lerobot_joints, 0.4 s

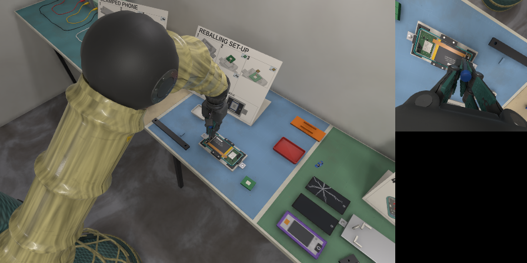R joints 143 16 0 102 -20 -42 12, 742 -355 101, 0 0 -100, 14 99 0, 8. Torso joints 546. Base. Camera 218 -550 856, 52 26 -81, 44 -90 -1
{"j1.pos": 143.2, "j2.pos": 16.4, "j3.pos": -0.5, "j4.pos": 102.0, "j5.pos": -19.5, "j6.pos": -41.9, "j7.pos": 12.4, "grip.pos": 7, "t1.pos": 545.7, "forward.pos": 0.0, "left.pos": 0.0, "turn_left.pos": 0.0}

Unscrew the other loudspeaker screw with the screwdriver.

{"j1.pos": 143.0, "j2.pos": 12.3, "j3.pos": -5.0, "j4.pos": 101.6, "j5.pos": -10.2, "j6.pos": -40.9, "j7.pos": 28.2, "grip.pos": 5, "t1.pos": 545.7, "forward.pos": 0.0, "left.pos": 0.0, "turn_left.pos": 0.0}
